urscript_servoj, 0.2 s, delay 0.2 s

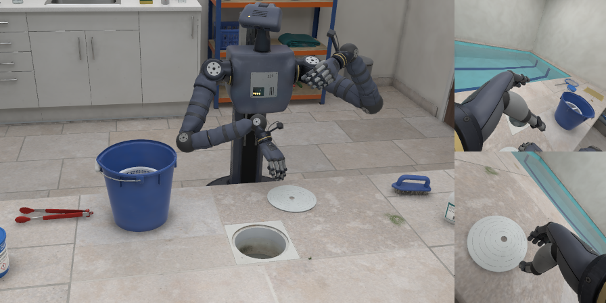R joints 38 27 -62 124 15 -85 49, 454 -19 109, 11 3 -99, 92 38 11, 52, tips 15 13 125, 21 80 126, 4 80 125, -13 81 121, -28 83 109. L joints 72 37 -29 113 -101 70 -111, 503 50 531, -3 -85 -53, -96 18 -24, 96, tips 15 12 123, 21 -106 124, 4 -106 125, -13 -107 122, -28 -104 102. Torso joints 469. Camera 2208 -598 1140, -87 18 -45, 19 98 3
servoj([0.6567, 0.4706, -1.0737, 2.1697, 0.2611, -1.4857, 0.8569]) # right
rq_move(116) # right
set_thumb([0.015, 0.013, 0.125]) # right
set_index([0.021, 0.080, 0.126]) # right
set_middle([0.004, 0.080, 0.125]) # right
set_ring([-0.013, 0.081, 0.121]) # right
set_little([-0.028, 0.083, 0.109]) # right
servoj([1.2630, 0.6419, -0.5015, 1.9715, -1.7568, 1.2136, -1.9378]) # left
rq_move(0) # left
set_thumb([0.015, 0.012, 0.123]) # left
set_index([0.021, -0.106, 0.124]) # left
set_middle([0.004, -0.106, 0.125]) # left
set_ring([-0.013, -0.107, 0.122]) # left
set_little([-0.028, -0.104, 0.102]) # left
set_torso([0.469])

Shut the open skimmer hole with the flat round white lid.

servoj([0.6048, 0.3594, -1.1615, 2.0375, 0.2293, -1.4618, 0.8485]) # right
rq_move(117) # right
set_index([0.021, 0.081, 0.126]) # right
set_middle([0.004, 0.080, 0.126]) # right
set_ring([-0.012, 0.081, 0.121]) # right
servoj([1.2630, 0.6412, -0.5022, 1.9718, -1.7577, 1.2133, -1.9370]) # left
